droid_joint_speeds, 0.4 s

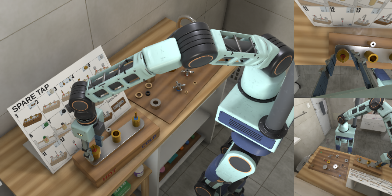R joints -71 55 -28 77 28 55 24, 383 485 124, 0 0 -100, 22 -98 0, 52. Torso joints 445. Base. Camera -144 858 1126, 40 -51 -76, -79 -61 -1

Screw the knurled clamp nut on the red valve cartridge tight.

[0.26, -0.10, 0.45, 0.01, -0.45, -0.10, -1.90, 0.62, -0.001, 0.000, 0.000, 0.000]
